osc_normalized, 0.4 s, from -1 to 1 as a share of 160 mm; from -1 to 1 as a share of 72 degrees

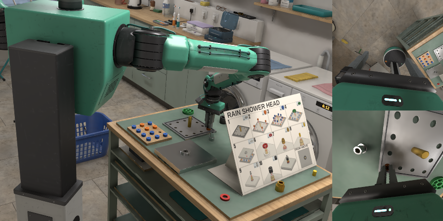R 581 -399 44, 0 0 -100, 34 94 0, 9. L 607 295 407, 0 0 -100, 0 -100 0, 110. Base. Camera -1070 -596 837, 89 22 -41, 27 -96 7

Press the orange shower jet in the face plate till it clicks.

[0.005, 0.001, 0.068, 0.000, 0.000, 0.000, 0.83, 0.006, 0.001, -0.003, 0.000, 0.000, 0.000, -1.00, 0.000, 0.000, 0.000]
